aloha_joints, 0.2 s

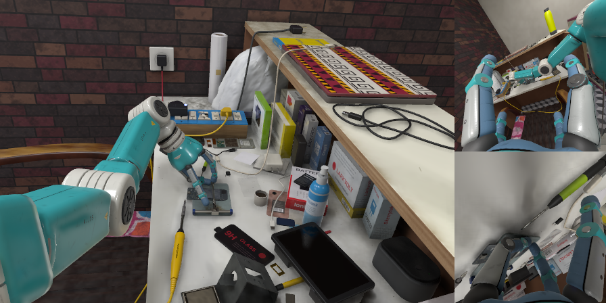R joints 57 18 22 42 -41 -91 83, 586 -538 20, -7 -65 -76, -12 -75 65, 0, tips 0 -7 122, 91 0 112, 0 6 123, -94 0 111. L joints 37 44 -14 137 -83 47 -85, 339 61 326, 8 -99 -7, -95 -10 31, 126, tips 0 73 123, 73 0 123, 0 -73 123, -73 0 123. Torso joints 362. Camera -131 -443 528, 85 -16 -51, -14 -99 7
[0.645, 0.770, -0.243, 2.385, -1.441, 0.827, -1.487, 1.00, 0.000, 0.073, 0.123, 0.073, 0.000, 0.123, 0.000, -0.073, 0.123, -0.073, 0.000, 0.123, 0.995, 0.312, 0.389, 0.728, -0.715, -1.594, 1.445, 0.00, 0.000, -0.007, 0.122, 0.091, 0.000, 0.112, 0.000, 0.006, 0.123, -0.094, 0.000, 0.111, 0.362]

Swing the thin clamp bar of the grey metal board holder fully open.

[0.646, 0.770, -0.244, 2.385, -1.442, 0.827, -1.486, 1.00, 0.000, 0.073, 0.123, 0.073, 0.000, 0.123, 0.000, -0.073, 0.123, -0.073, 0.000, 0.123, 1.004, 0.333, 0.458, 0.751, -0.637, -1.610, 1.383, 0.01, 0.000, -0.009, 0.122, 0.091, 0.000, 0.111, 0.000, 0.008, 0.123, -0.094, 0.000, 0.111, 0.362]
